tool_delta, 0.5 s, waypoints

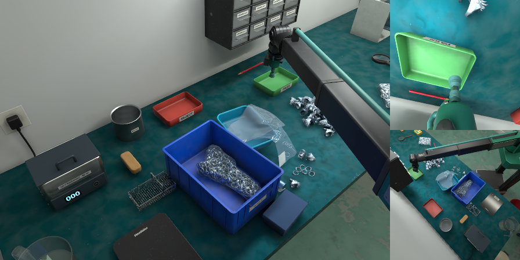R 298 724 1106, -1 100 9, -40 8 -91, 40. Camera 798, -2 68 73, 100 4 0

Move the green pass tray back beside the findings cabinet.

R510487517496503504500
